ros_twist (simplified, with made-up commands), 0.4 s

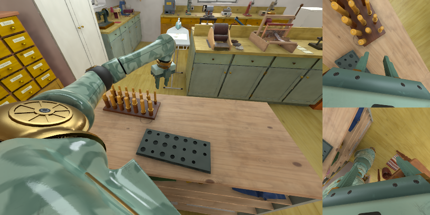R 329 -336 368, 0 1 -100, 0 -100 -1, 110. L 497 463 226, 3 14 -99, 97 -23 0, 42. Base. Camera 95 58 613, 50 51 -70, 71 -70 0

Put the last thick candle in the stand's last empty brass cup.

finished: true
